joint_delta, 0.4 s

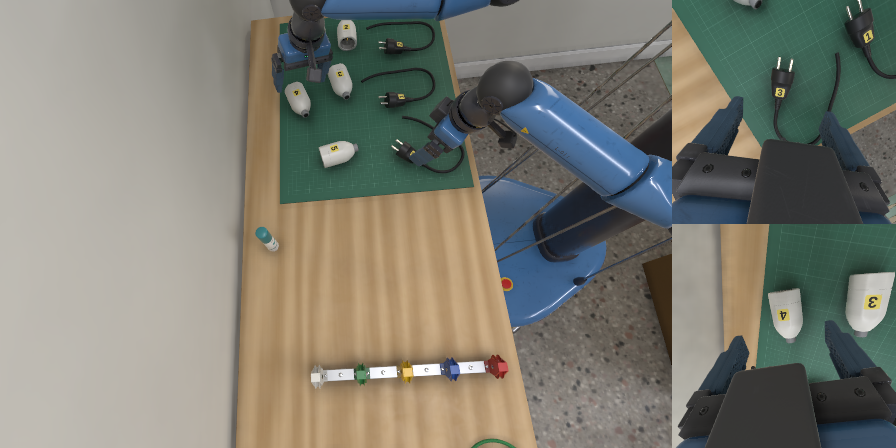R joints 2 28 68 -6 -81 70, 660 -263 105, 26 -12 -96, -93 -32 -21, 94. L joints -42 -2 106 -1 -82 1, 398 -68 95, 29 -25 -92, -65 -76 0, 94. Torso joints 763. Base. Camera 572 339 752, 5 -35 -93, -99 9 -9

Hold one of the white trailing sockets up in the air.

R500499514500487498500 L499501512500488501500 T480 B500500500
